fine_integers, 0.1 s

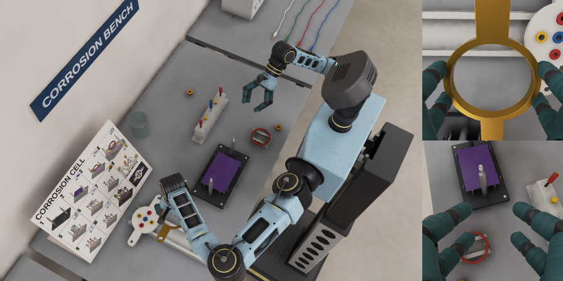R 363 -94 1078, 11 66 -74, 99 -17 0, 39, tips 19 -28 131, 19 28 131, -19 28 131, -19 -28 131. L 390 391 965, 0 7 -100, 100 9 0, 86, tips 19 51 131, 19 -52 132, -19 -51 132, -19 50 132. Base. Camera 49 750 2329, 25 -43 -87, -84 -54 3
36344,-9374,107788,-19633,-16550,-7490,3945,1857,-2774,13126,1857,2790,13128,-1857,2794,13126,-1857,-2783,13131,39017,39146,96490,-20814,-22893,-719,8649,1949,5066,13146,1857,-5202,13193,-1857,-5100,13154,-1857,5027,13231,0,0,0

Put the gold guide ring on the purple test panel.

36388,-9393,107773,-19628,-16542,-7492,3987,1857,-2769,13130,1857,2896,13144,-1857,2899,13142,-1857,-2888,13147,40958,32970,101108,-20823,-22858,-671,7168,1842,2104,12962,1857,-579,12581,-1857,-450,12441,-1857,562,12599,-11,11,2
